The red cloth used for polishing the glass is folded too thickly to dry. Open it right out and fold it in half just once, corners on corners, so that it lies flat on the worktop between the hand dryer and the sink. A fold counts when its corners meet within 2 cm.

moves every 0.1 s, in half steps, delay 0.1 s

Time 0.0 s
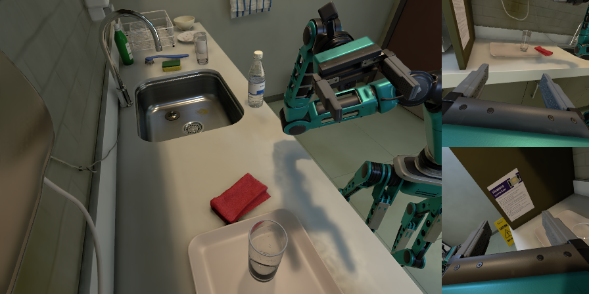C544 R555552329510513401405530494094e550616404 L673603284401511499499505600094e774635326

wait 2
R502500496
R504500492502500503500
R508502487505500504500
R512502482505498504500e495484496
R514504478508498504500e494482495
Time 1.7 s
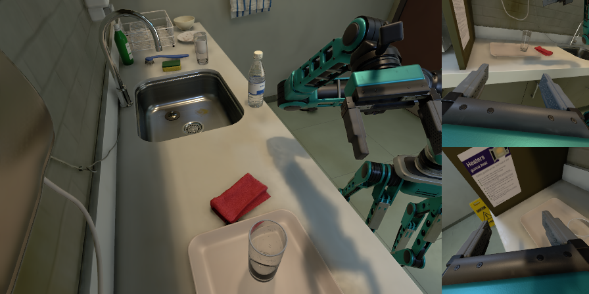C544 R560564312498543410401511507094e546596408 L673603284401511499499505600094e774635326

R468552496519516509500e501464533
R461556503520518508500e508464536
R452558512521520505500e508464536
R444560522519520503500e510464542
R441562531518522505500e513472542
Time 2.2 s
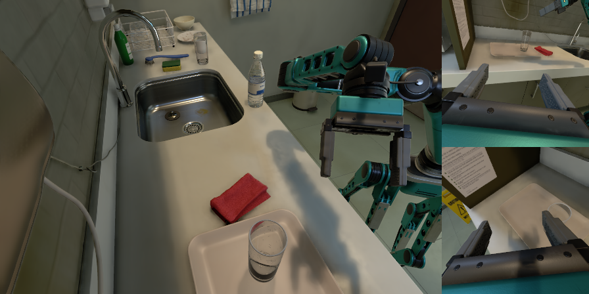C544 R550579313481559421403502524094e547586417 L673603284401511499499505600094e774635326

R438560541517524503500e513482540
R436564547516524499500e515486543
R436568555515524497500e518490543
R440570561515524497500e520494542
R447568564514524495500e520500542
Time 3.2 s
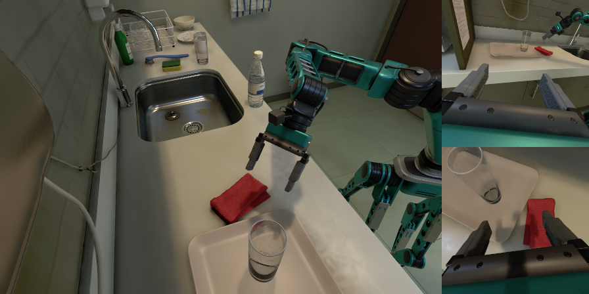C544 R521612342459577450420497560094e558581440 L673603284401511499499505600094e774635326

R484548550506514491500e516508523
R488544545504514492500e515510521
R492538537504512495500e514508520
R495530531504508495500e511506516
R497524524502506496500e509504509
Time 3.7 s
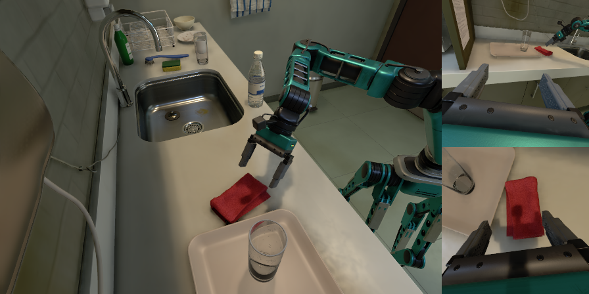C544 R516625355458581459429499570094e562583447 L673603284401511499499505600094e774635326

R498514514500504497500e506506508
R499506506e501504502
R500502503e501500502
Re501500502
hold
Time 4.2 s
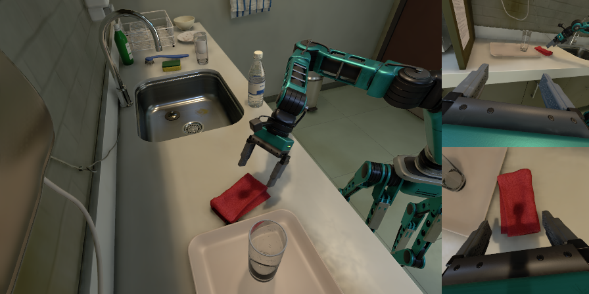C544 R516629359459583461431500573094e564584449 L673603284401511499499505600094e774635326

hold
R492504486500502500487
R486510473500502500475
R484514470500502500500
R483512473498504501472
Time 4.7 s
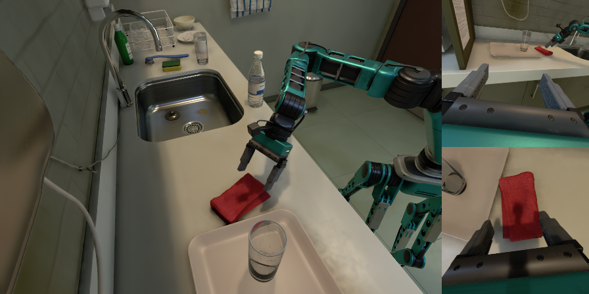C544 R514630355459583462432500573080e562584446 L673603283401511499499505600094e774635326

R483512473
R482512471498502501477
R484512470498504501500
R485512471501504502484
R484514474
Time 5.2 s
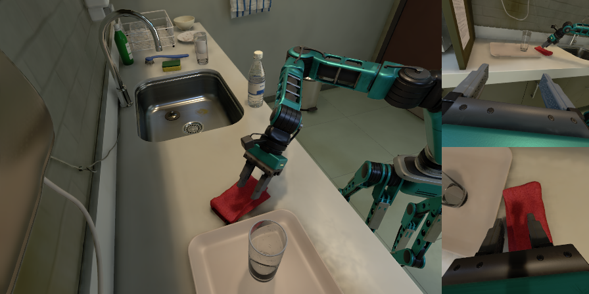C544 R509634347457582462434500576039e556585438 L673603284401511499499505600094e774635326

R484518474498502501500
R488526479
R491530487
R495520493
hold
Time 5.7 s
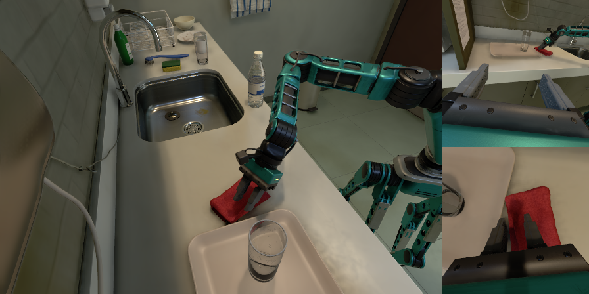C544 R506640342456582463435500576032e553586432 L673603284401511499499505600094e774635326

hold
hold
R500502500
R500506500
R500508500
R500508500
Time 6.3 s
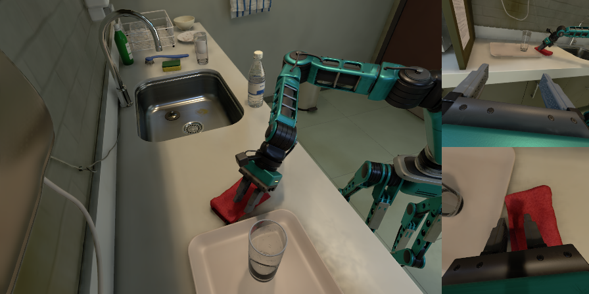C544 R506641341456582463435500576032e553586431 L673603284401511499499505600094e774635326

R500508500
R500508500
R500508500
R501508502
R501508502
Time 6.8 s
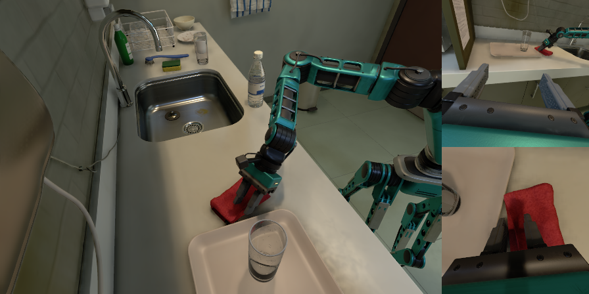C544 R506643341456582462435500576032e552586431 L673603284401511499499505600094e774635326

R498510501
R500500500
R500498500500500500500
hold
hold
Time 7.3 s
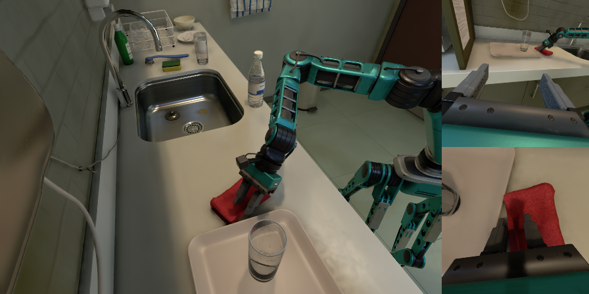C544 R506643341456581462435500576032e552586431 L673603284401511499499505600094e774635326

hold
R500502500
R500502500500500500497
hold
R498502501
R498502501500500500497
hold
R502502499500500500497
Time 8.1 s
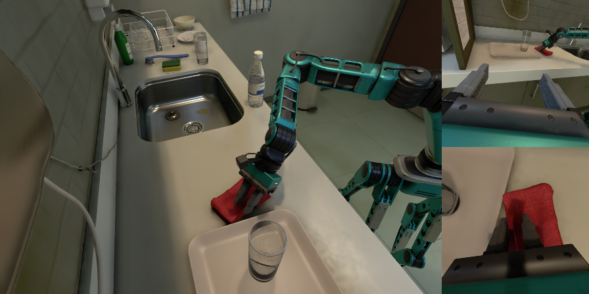C544 R506643342455581462435500576026e553586431 L673603284401511499499505600094e774635326

hold
R500500500500500500497
hold
R499502498500500500497
hold
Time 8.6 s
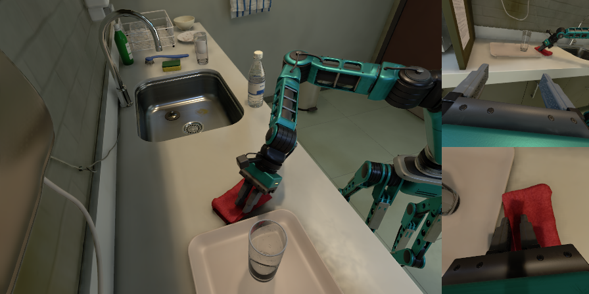C544 R506643342455581462435500576021e553586431 L673603284401511499499505600094e774635326

R500502500500500500497
hold
R500500500499500498497
hold
R499502498500500500497
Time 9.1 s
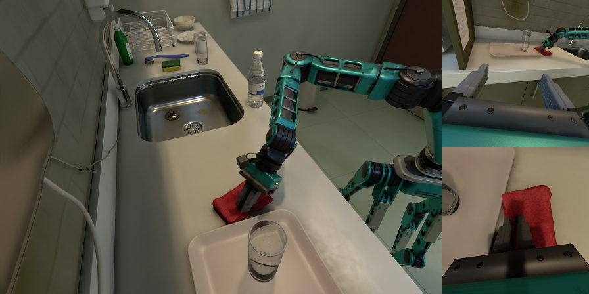C544 R506643342455581462435500576012e553586432 L673603284401511499499505600094e774635326

hold
R500502500500500500497
hold
R500502500502500499497
hold
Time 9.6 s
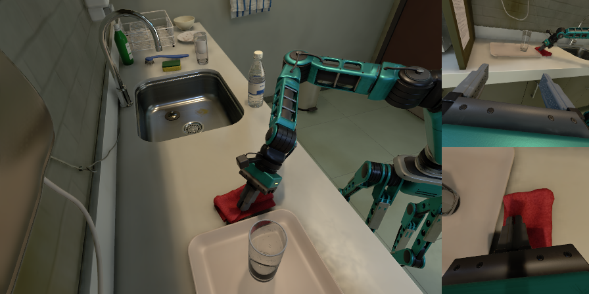C544 R506643342455581462435500576004e553586432 L673603284401511499499505600094e774635326

R500502500500500500500
hold
R505492507
R512482514502500499507
R511482512
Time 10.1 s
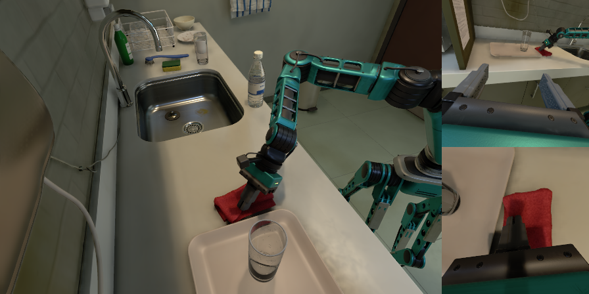C544 R507643342455581462435500576002e553586432 L673603284401511499499505600094e774635326

hold
hold
hold
hold
hold
R520500511500512500500
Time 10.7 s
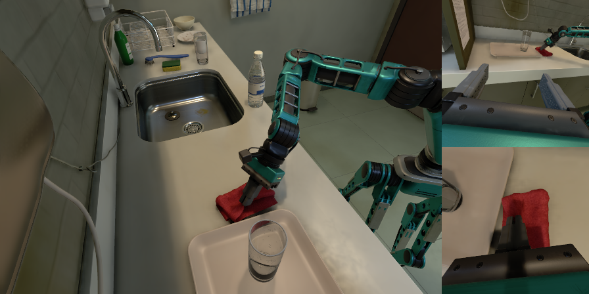C544 R508640344456582463435500576003e554585434 L673603284401511499499505600094e774635326

R540502523500526497500
R549500532500534497500
R549502532500536497500
R551502530502536496500
R551502530502536496500
